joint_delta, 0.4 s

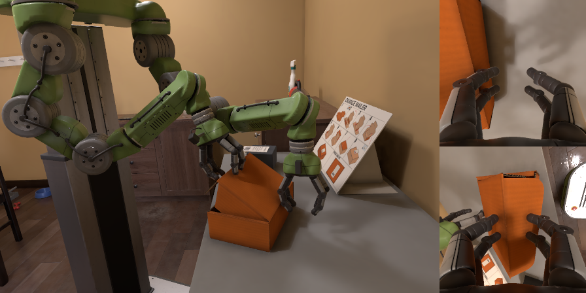R joints -35 -30 64 92 114 136 -19, 432 -26 960, 39 -2 -92, -92 6 -39, 47, tips 18 -31 147, 18 31 146, -18 32 146, -18 -31 146. L joints -19 41 8 52 44 -120 -124, 633 -2 870, 5 -7 -100, 100 -6 6, 46, tips 19 31 147, 18 -31 147, -18 -31 147, -18 31 147. Torso joints 720. Base. Camera 722 -707 1255, -40 87 -29, 92 39 -7

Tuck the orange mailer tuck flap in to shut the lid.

R481510379571557339622499t500500500i500499500m500499500r500500500 L500502498498499501499501t500500500i500500500m500500500r500499500 B500500500
